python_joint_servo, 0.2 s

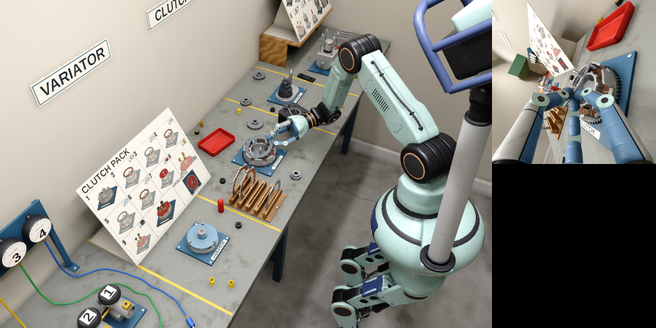R joints 44 54 105 91 84 16, 480 -168 76, 71 68 -20, -14 -14 -98, 0, tips 0 -9 147, 5 4 146, -6 4 146. Torso joints 268. Base. Camera 191 969 1111, 23 -67 -71, -95 -33 0
arm.servo_j([0.767, 0.940, 1.825, 1.587, 1.460, 0.277])
arm.gripper.move(0.000)
arm.move_thumb(0.000, -0.009, 0.147)
arm.move_index(0.005, 0.004, 0.146)
arm.move_middle(-0.006, 0.004, 0.146)
torso.move(0.268)
base.move(0.000, 0.000, 0.000)

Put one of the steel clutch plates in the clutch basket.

arm.servo_j([0.765, 0.960, 1.814, 1.590, 1.459, 0.268])
arm.move_thumb(0.000, 0.003, 0.141)
arm.move_index(-0.008, -0.005, 0.138)
arm.move_middle(0.007, -0.004, 0.138)
